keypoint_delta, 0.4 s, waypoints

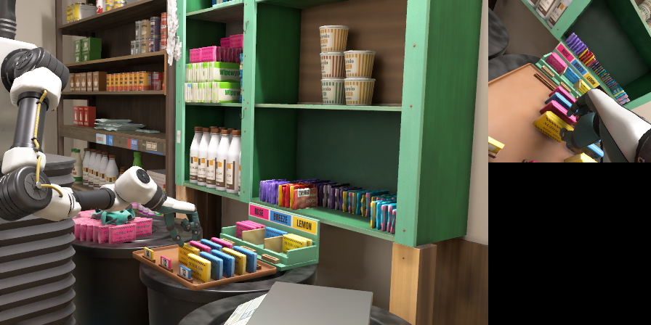R -146 369 1437, 28 96 5, 78 -26 58, 14, tips 15 27 124, 16 68 126, 6 44 74, -10 40 66, -22 39 59. Base. Camera 1087, 0 11 99, 100 -2 0

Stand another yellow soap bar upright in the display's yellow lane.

R500512500504498503497501498t500500500i500500500m500500499r500500500l500500499 B500500500
